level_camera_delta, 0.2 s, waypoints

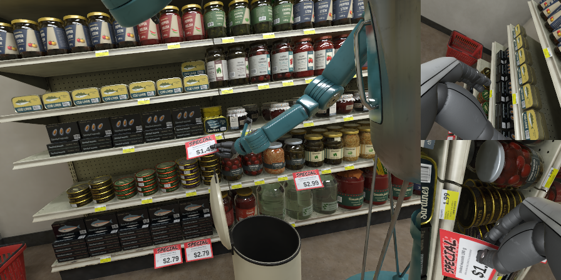R -14 228 811, -91 -11 40, 18 77 61, 0, tips 16 39 124, 21 51 125, 5 52 124. L -73 -240 609, -12 32 94, 87 -42 26, 96, tips 15 12 123, 21 -106 124, 4 -106 125. Camera 872, -3 23 97, 99 12 0

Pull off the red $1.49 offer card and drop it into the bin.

R499500500500500500501t500505498i500497498m500498499
